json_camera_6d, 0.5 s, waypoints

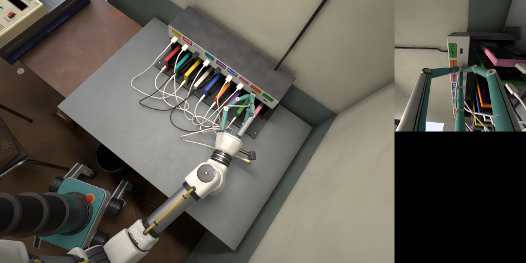R 168 -107 781, 44 -86 26, -48 1 88, 2, tips 0 -8 199, 7 7 199, -4 3 198. Base. Camera 841, 8 -31 -95
{"arm": {"position": [0.168, -0.107, 0.781], "rotation": [0.757, 0.511, 0.407, -0.481, 0.014, 0.877], "gripper": 0.002, "thumb": [0.000, -0.008, 0.199], "index": [0.007, 0.007, 0.199], "middle": [-0.004, 0.003, 0.198]}, "base": [0.000, 0.000, 0.000]}

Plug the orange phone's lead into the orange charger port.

{"arm": {"position": [0.168, -0.110, 0.782], "rotation": [0.746, 0.534, 0.399, -0.474, 0.003, 0.881], "gripper": 0.000, "thumb": [0.000, 0.003, 0.195], "index": [-0.006, -0.004, 0.193], "middle": [0.008, -0.005, 0.193]}, "base": [0.000, 0.000, 0.000]}
